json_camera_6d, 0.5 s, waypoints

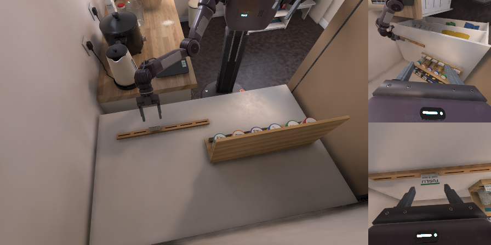R -166 -25 916, 14 93 33, 98 -17 5, 75. L 429 -487 775, -43 77 46, 86 20 47, 80. Base. Camera 862, -4 -49 -87
{"right": {"position": [-0.166, -0.025, 0.916], "rotation": [-0.097, -0.319, 0.943, 0.985, -0.167, 0.045], "gripper": 0.075}, "left": {"position": [0.429, -0.487, 0.775], "rotation": [-0.267, -0.598, 0.755, 0.861, 0.204, 0.466], "gripper": 0.080}, "base": [0.000, 0.000, 0.000]}

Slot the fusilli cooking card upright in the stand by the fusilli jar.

{"right": {"position": [-0.158, 0.024, 0.933], "rotation": [-0.097, -0.317, 0.944, 0.985, -0.168, 0.045], "gripper": 0.075}, "left": {"position": [0.429, -0.487, 0.775], "rotation": [-0.267, -0.598, 0.755, 0.860, 0.205, 0.467], "gripper": 0.080}, "base": [0.000, 0.000, 0.000]}
